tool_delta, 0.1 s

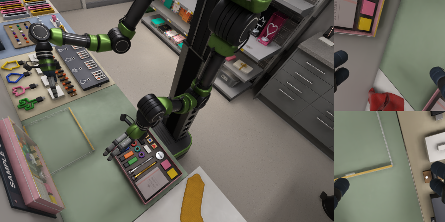R -435 704 591, -5 99 -15, -46 11 88, 100, tips 0 -59 145, 12 58 147, -12 58 147. L -85 662 267, -60 60 -54, 31 79 53, 100, tips 0 59 145, 12 -58 147, -12 -58 146. Base. Camera 1730, 13 80 58, 99 -16 0

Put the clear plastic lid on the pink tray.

R550448512506501480501t500500501i500500500m500500500 L532494516500510547499t500499500i500500500m500500500 B500500500
